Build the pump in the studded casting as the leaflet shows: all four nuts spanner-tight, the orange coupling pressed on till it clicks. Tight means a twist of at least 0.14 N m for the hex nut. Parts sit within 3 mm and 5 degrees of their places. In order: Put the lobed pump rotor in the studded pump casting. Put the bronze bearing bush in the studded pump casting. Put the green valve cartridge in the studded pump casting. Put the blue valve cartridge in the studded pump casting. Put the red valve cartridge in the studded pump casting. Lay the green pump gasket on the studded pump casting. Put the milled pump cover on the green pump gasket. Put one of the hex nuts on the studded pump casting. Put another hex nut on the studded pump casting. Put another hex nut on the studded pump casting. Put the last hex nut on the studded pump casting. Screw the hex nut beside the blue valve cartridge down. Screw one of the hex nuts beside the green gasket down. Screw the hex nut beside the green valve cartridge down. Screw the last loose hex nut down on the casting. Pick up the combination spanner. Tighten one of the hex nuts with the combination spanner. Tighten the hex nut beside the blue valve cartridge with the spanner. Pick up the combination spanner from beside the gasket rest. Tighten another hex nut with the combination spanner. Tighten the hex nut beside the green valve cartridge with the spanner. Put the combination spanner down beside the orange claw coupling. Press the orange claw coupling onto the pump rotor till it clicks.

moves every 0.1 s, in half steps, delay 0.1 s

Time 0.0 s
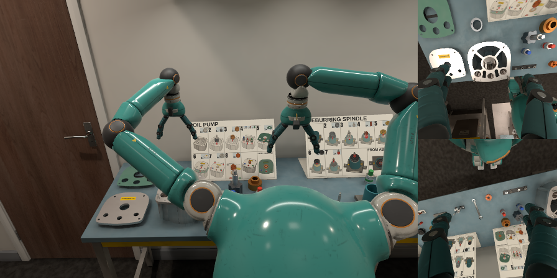C528 R561613444500600500402500519126t500425646i512574647m488574647e632570429 L459622496500600500598500480126t500575645i512426647m488426647e426588435

hold
R500492498e497512516 L500490498e498506504
R498474494502500498500e492524536 L500466496504500498500e494502508
R498456494504500498500e484520535 L500446494506500498500e494490506
R498452496e483510521 L500454496502500500500e500484508
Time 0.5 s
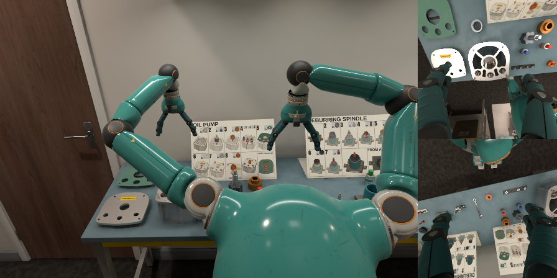C528 R561609443500600501402500519126t500425646i512574647m488574647e631573432 L459616496500600502598500480126t500575645i512426647m488426647e426588436

R500468500e483512515 L500476502496500502500e505490516
R502486508496500500500e485524515 L500494508494500500500e507500516
R501504512494500502500e491534519 L501512510
R502510508e495526516
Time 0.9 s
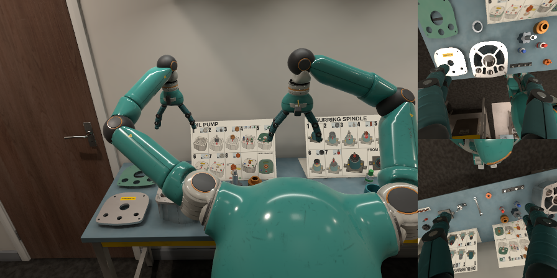C528 R561602444500600500402500519126t500425646i512574647m488574647e628575436 L459611496500600500598500480126t500575645i512426647m488426647e426586438

hold
L500492496500500500500
hold
B502500503
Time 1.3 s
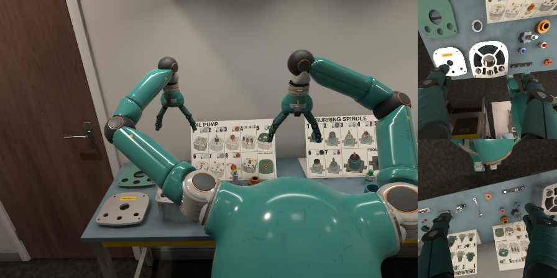C528 R561603444500600499402500519126t500425646i512574647m488574647e627579438 L459612496500600499598500480126t500575645i512426647m488426647e427586439

B510502516
R500500502 B521505533
R498502506 B529506546
B529506547
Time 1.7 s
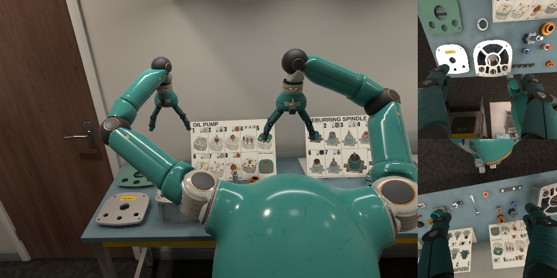C528 R556603451500600500401500513126t500425646i512574647m488574647e624579446 L451611496500600500599500487126t500575645i512426647m488426647e423586437

B523505537
B512503519
L501494490
hold
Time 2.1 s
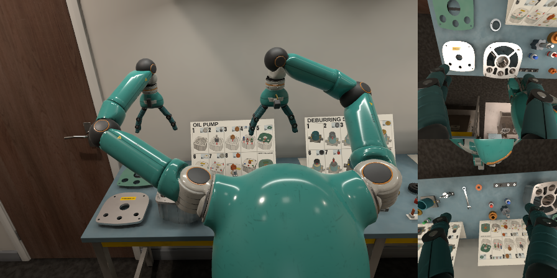C528 R548604462500600499400500504126t500425646i512574647m488574647e615579465 L439612497500600499600500496126t500575645i512426647m488426647e417586434

hold
hold
hold
hold
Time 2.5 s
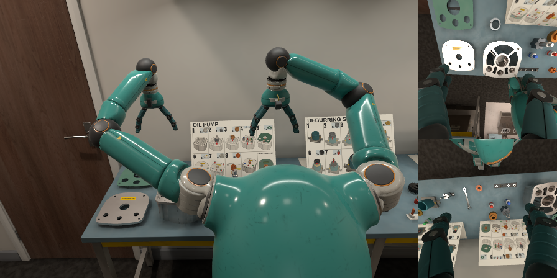C528 R548604460500600499400500504126t500425646i512574647m488574647e615579464 L440612496500600499600500496126t500575645i512426647m488426647e417586434

hold
hold
hold
R523512511t500502500i500498500m500498500e533496490 L526516504t500497500i500503500m500503500
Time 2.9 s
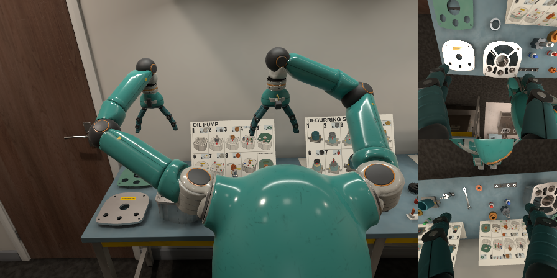C528 R548603460500600499400500504126t500425646i512574647m488574647e615579464 L440612496500600499600500496126t500575645i512426647m488426647e417586434

R551526521t500511500i500489500m500489500e567492478 L554534505t500489500i500511500m500511500
R572536528t500512500i500488500m500488500e586490467 L576546509500506500500t500488500i500512500m500512500
R584542533500502500500t500511499i500489499m500489499e595492458 L587554511500512500500t500489500i500511500m500511500
R588542537500518500500t500508499i500490499m500490499e591498453 L591558512500516500500t500492500i500511500m500511500
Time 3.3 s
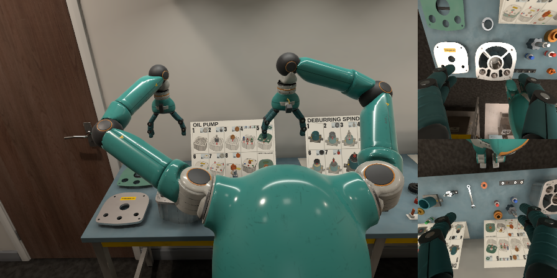C528 R560610465500600499400500504110t500436646i512563647m488563647e627577460 L452620498500600499600500493110t500564646i512437647m488437647e418587437

R588542537500532500500t500506500i500489500m500489500e583512457 L592558510500520498500t500494500i500511500m500511500
R588544535500538500500t500506500i500488500m500488500e574524462 L592558510500520498500t500495500i500511500m500511500
R588546535500542500500t500506500i500487500m500487500 L592558510500520498500t500494500i500511500m500511500
R588546537500542500500t500507500i500488500m500488500 L592558510500520500500t500493500i500511500m500511500
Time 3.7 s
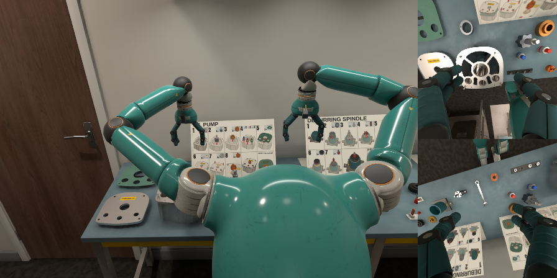C528 R579619473499600499404500528089t500444646i512550647m488550647e646580451 L473633500500600499598500478090t500557646i512449647m488449647e423590446

R588544537500540498500t500508500i500488500m500488500 L590556509502520500500t500492500i500511500m500511500
R588546535500540498500t500508500i500488500m500488500 L590558509500520498500t500492500i500511500m500511500
R586544535500540500500t500509500i500488500m500488500 L589556511500520498500t500491500i500511500m500511500
R586544535502540500500t500509500i500489500m500489500 L589558511502520500500t500491500i500505500m500505500
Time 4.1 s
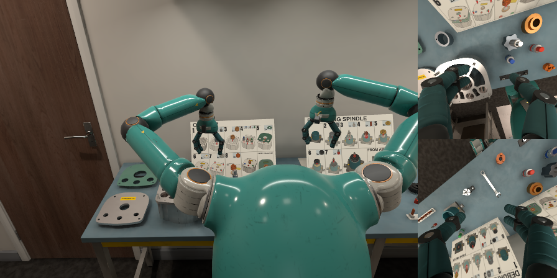C528 R598629481499600499417500556066t500453646i512536647m488536647e658587443 L492645502500600499593500464068t500548646i512462647m488462647e432595457

R588544535502542498500t500509500i500495500m500495500 L590558509500518500500t500491500i500505500m500505500e559522546
R588544535500542498500t500512500i500496500m500496500 L580550507500516498500t500490500
R588544535500540498500t500512500 L568540508502512498500t500498499i500505499m500505499
R588546535500540500500t500503499i500496499m500496499 L552534505t500488497i500512497m500512497
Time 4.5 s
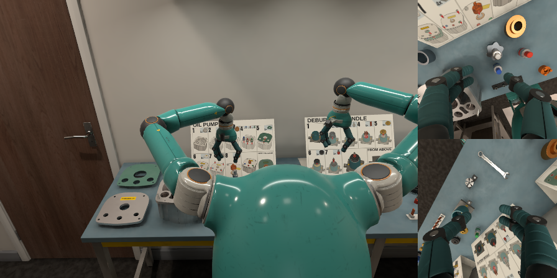C528 R618639489499600499438500579047t500465646i512528647m488528647e666591435 L511657504500600499588500452051t500537646i512468647m488468647e445601467

R588544535502540500500t500511497i500489497m500489497e515508479 L538524504t500497499i500502499m500502499
R588544535502540498500t500503500i500498500m500498500e513514485 L522514503t500487498i500507499m500507499
R584544535500540498500t500513498i500493499m500493499 L510506501t500501501i500494501m500494501
R586544535500540498500t500499502i500506502m500506502 Li500495501m500495501
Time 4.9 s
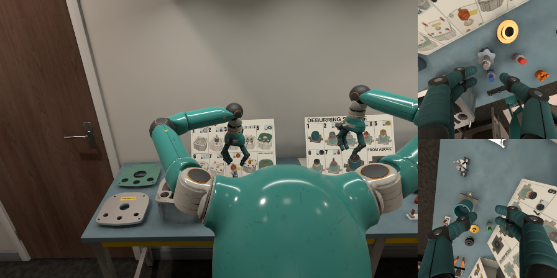C528 R637649497499600499465500594032t500473644i512522645m488522645e670595431 L518661505500600500587500451036t500528644i512475645m488475645e451604472

R588544535502540498500t500498501i500505501m500505501 L500502500
R586544535502540498500
R586546535500540500500
R584546535502540498500
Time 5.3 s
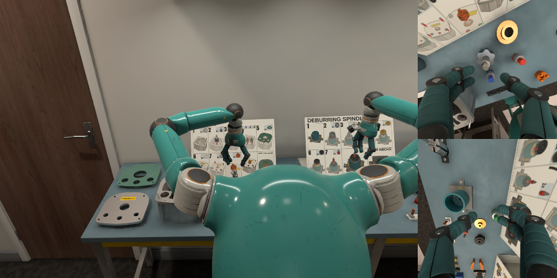C528 R656659505499600499495501600036t500473645i512526647m488526647e671600432 L518662505500600500587500451045t500532645i512469646m488469646e452604472

R582548533502538498500
R568546528502522498500
R553546521500508498500
R529542514
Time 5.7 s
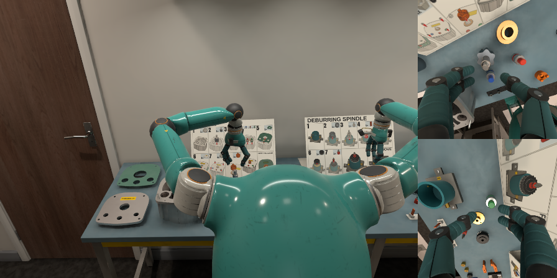C528 R672669512500600500518500598037t500472645i512527647m488527647e669606437 L518662505500600500587500451045t500532645i512469646m488469646e452604472

R510536505
R502524502
R500512500
R500504500
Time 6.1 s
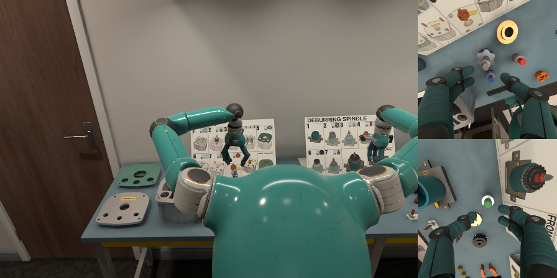C528 R675676513500600500518500598037t500472645i512527647m488527647e667610440 L518662505500600500587500451045t500532645i512469646m488469646e452604472

hold
hold
L498518500
L496540502
L496560502
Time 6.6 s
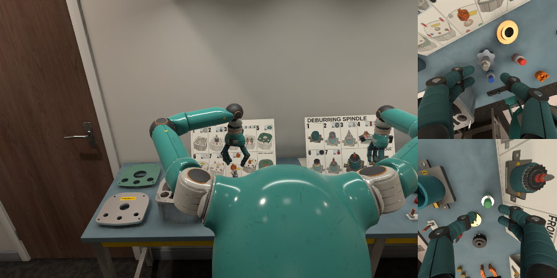C528 R675676513500600500518500598037t500472645i512527647m488527647e667610439 L518663505500600500587500451045t500532645i512469646m488469646e451605472

L498568502
L500562500
L500548500
L500524500
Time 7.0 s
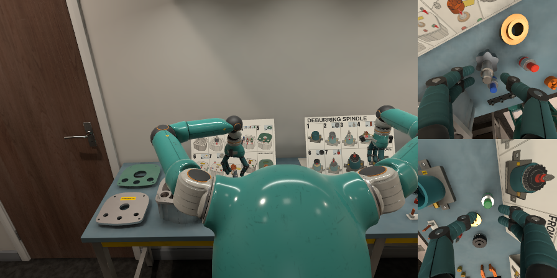C528 R675677513500600500518500598037t500472645i512527647m488527647e667610439 L518677505500600500587500451045t500532645i512469646m488469646e451612472

hold
L500500500
hold
Lt500496500i500504500m500504500
hold
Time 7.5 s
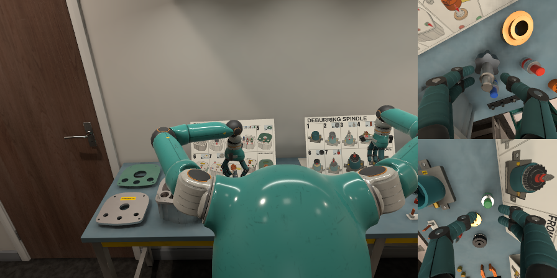C528 R675676513500600500518500598037t500472645i512527647m488527647e667610439 L517680505500600500587500451045t500532645i512469646m488469646e451614472

Lt500495500i500504500m500504500
Lt500495500i500504500m500504500
Lt500496500i500504500m500504500
Lt500496500i500504500m500504500
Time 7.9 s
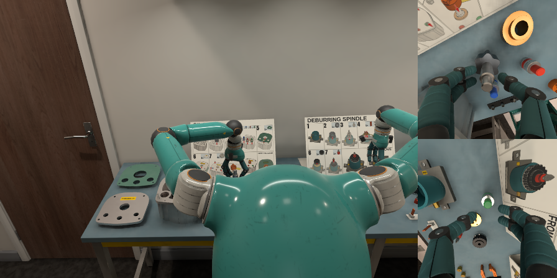C528 R675676513500600500518500598037t500472645i512527647m488527647e667610439 L517680505500600500587500451036t500527645i512474646m488474646e451614472

Lt500496500i500504500m500504500
Lt500496500i500504500m500504500
Lt500496500i500504500m500504500
Lt500496500i500504500m500504500
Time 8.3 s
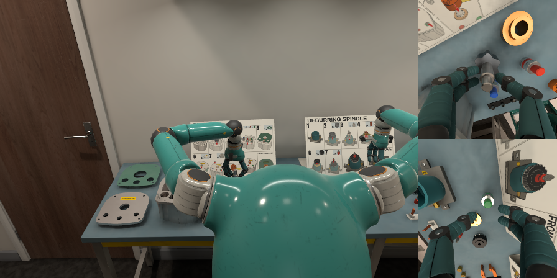C528 R675676513500600500518500598037t500472645i512527647m488527647e667610439 L517680505500600500587500451026t500522645i512478646m488478646e451614472

Lt500496500i500504500m500504500
Lt500501500i500504500m500504500
L500500500t500501500i500504500m500504500
Li500499500m500504500
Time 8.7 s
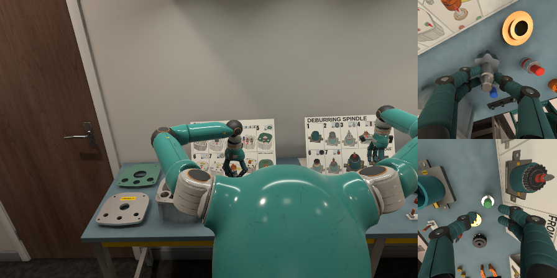C528 R675676513500600500518500598037t500472645i512527647m488527647e667610439 L518680505500600500587500451019t500519646i512482646m488483646e451614472

Li500499500m500504500
Lm500504500
Lt500490497i500508498m500507498
Lt500483493i500514495m500512495
Lt500486495i500511497m500510496
L500492500t500485494i500512496m500512495
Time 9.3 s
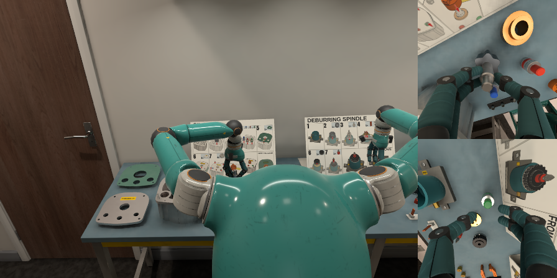C528 R675676513500600500518500598037t500472645i512527647m488527647e667610439 L517680505500600500587500451015t500518645i512484646m488487646e451614472

L500480500t500482492i500514495m500514494
L502458500t500479490i500517493m500516493
L502432500t500477488i500519491m500518491
L500406500500498500500t500474486i500521490m500520490
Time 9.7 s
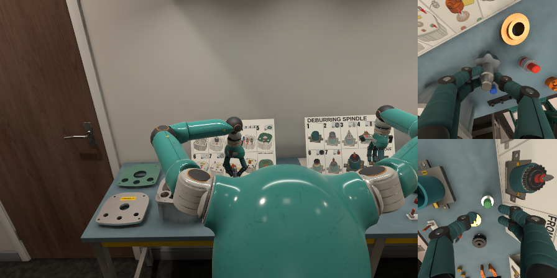C528 R675676514500600500518500598037t500472645i512527647m488527647e667610439 L518675505500600500587500451014t500517645i512485646m488487646e451612472

L496394498500494500500t500473486i500522490m500521490e500444494
Re498494502 L487394489500490500500e491442487
L475406476498488500500t500474486e479450481
L456422461498486500500e456458467
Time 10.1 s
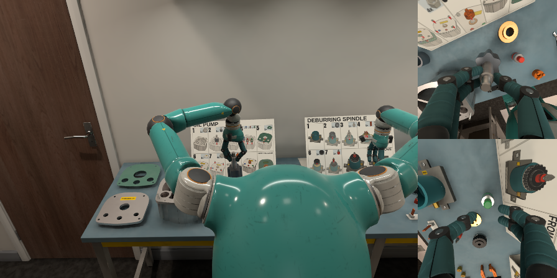C528 R675676513500600500518500598037t500472645i512527647m488527647e667610439 L516653504500600500590500456014t500517644i512485646m488487646e450601470

L439446446500486500500e439470456
L428466438500486500500e427480448
L422478435498486500500e426486439
L417484441498486502500e426490433
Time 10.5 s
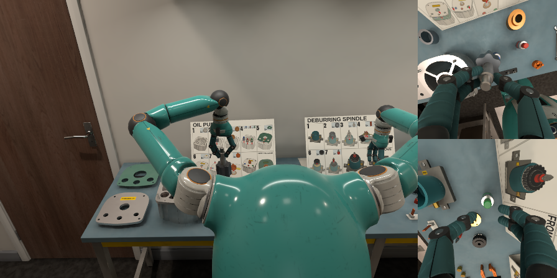C528 R675677513500600500518500598037t500472645i512527647m488527647e667609439 L502644492500600500594500465014t500517644i512485646m488487646e437594461

L415482451500488502500e430486426
L408488464498488500500e433492420
L403484480498486500500e443494420
L402484498500486500500e454496427
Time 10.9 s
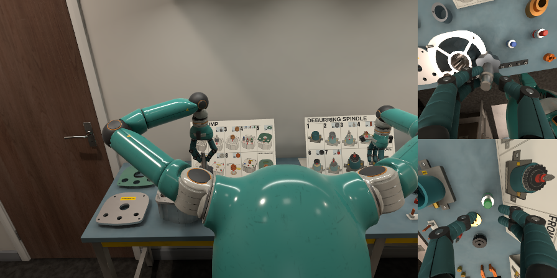C528 R675676513500600500518500598037t500472645i512527647m488527647e667610440 L482641482500600500597500475014t500517644i512485646m488487646e421592445

L407488508500488500500i500523489e466496438
L421500511498492502500
L439512508498494502500
L468522506
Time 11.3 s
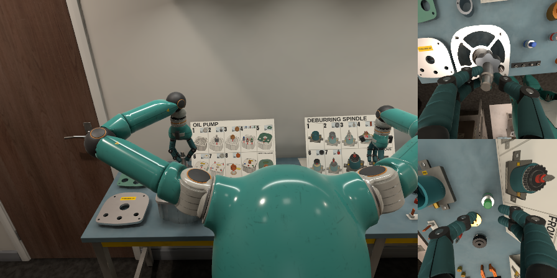C528 R675677513500600500518500598037t500472645i512527647m488527647e667609440 L464641484500600499598500482014t500517644i512485646m488487646e413592431

L490524501
L500518500502500500500
L500506500
L502498500
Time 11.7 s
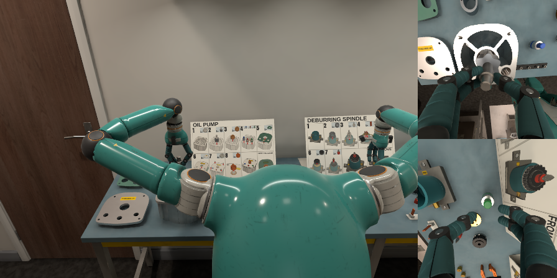C528 R675676513500600500518500598037t500472645i512527647m488527647e667609439 L461646484500600500599500483014t500517644i512485646m488487646e412593428

L502496498
hold
hold
L500500496504500504500
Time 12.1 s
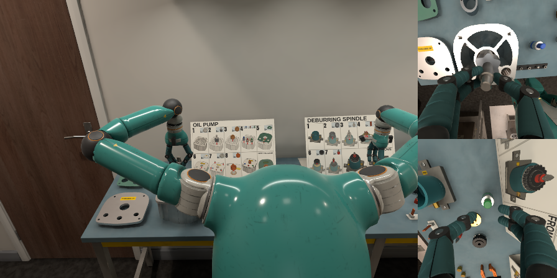C528 R675676513500600500518500598037t500472645i512527647m488527647e667609439 L461646484500600500599500483013t500517644i512485646m488487646e412593428

L500506494506500508500
L498506496504500506500
L500502498
L500502500
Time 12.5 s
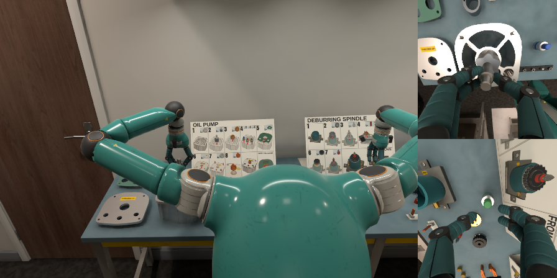C528 R675676513500600500518500598037t500472645i512527647m488527647e667609440 L460648483496600503599504483013t500517644i512485646m488487646e411593428

L500504500
L500506500
L500508498
L502510498
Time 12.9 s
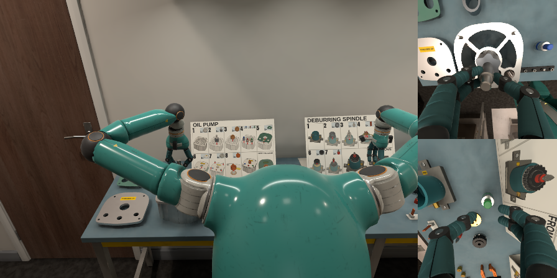C528 R675676513500600500518500598037t500472645i512527647m488527647e667609440 L460650483496600502599504483013t500517644i512485646m488487646e411594428

L502514498
L500524500
L500536500
L500546500
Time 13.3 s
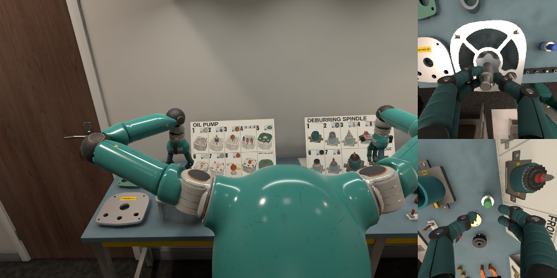C528 R675676513500600500518500598037t500472645i512527647m488527647e667609440 L460656483496600503599504483013t500517644i512485646m488487646e411595428

L500550500
L500548498
L502542498t500475487i500524488
L500530500
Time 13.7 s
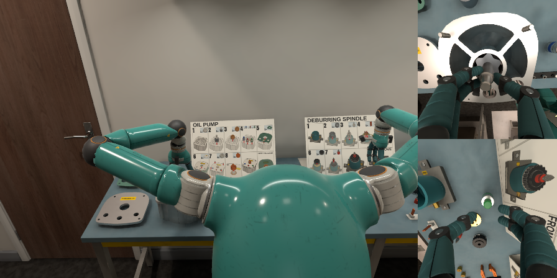C528 R675676513500600500518500598037t500472645i512527647m488527647e667609440 L460668483496600502599504483013t500517644i512485646m488487646e411598429

L500520500
L500508500
L502504498
hold
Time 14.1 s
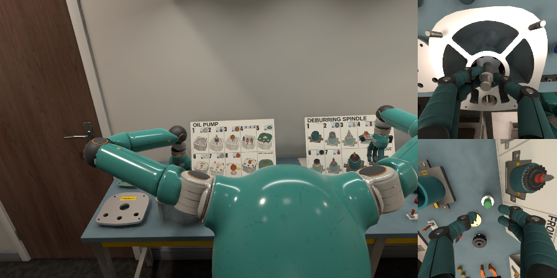C528 R675676513500600500518500598037t500472645i512527647m488527647e667609440 L460672483496600503599504483013t500517644i512485646m488487646e411600430

hold
L500504500t500481491i500518491m500516493
L500502500t500493498i500507498m500505498
Lt500501500i500499500m500499500
Lt500502500i500498500m500498500
Lt500503500i500497500m500497500
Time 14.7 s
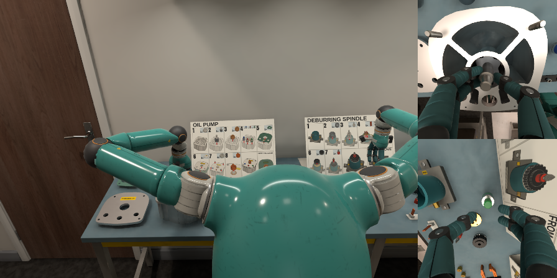C528 R675677513500600500518500598037t500472645i512527647m488527647e667609440 L460672484496600503599504483016t500518645i512484647m488486646e411600430

Lt500504500i500496500m500496500
Lt500514500i500487500m500484500
Lt500520501i500481500m500478500
Lt500515501
